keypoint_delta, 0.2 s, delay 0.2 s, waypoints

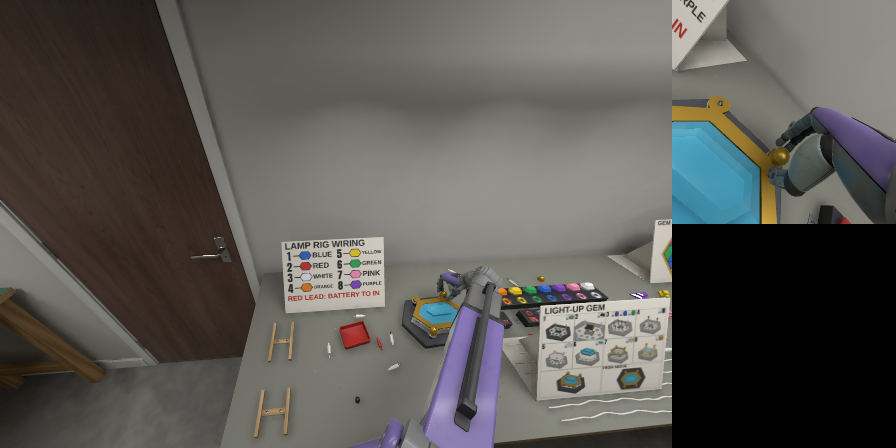R 447 765 595, 1 100 -2, -26 2 96, 29, tips 15 25 122, 24 70 123, 6 69 123, -9 31 78, -18 32 70. Base. Camera 1703, 0 57 82, 100 0 0

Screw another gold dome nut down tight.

R502499499533501528462500479t500499500i500500500m500500500r500500499l500500500 B500500500
